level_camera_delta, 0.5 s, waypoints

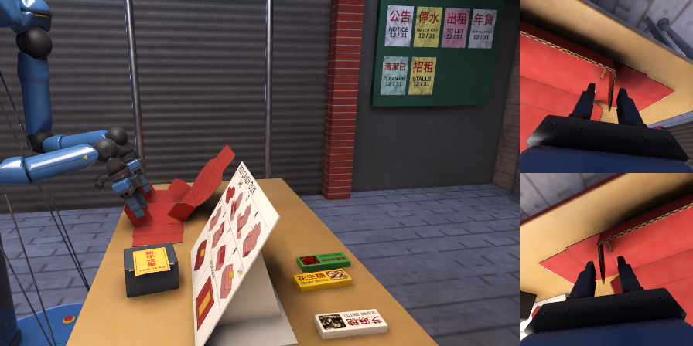R -387 438 1158, 40 91 9, -3 -8 100, 40. L -446 439 1412, 40 91 9, -40 9 91, 40. Base. Camera 502, 0 26 97, 100 -1 0

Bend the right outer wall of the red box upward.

R499489500500500500499 L499490500500500500500 B500500500
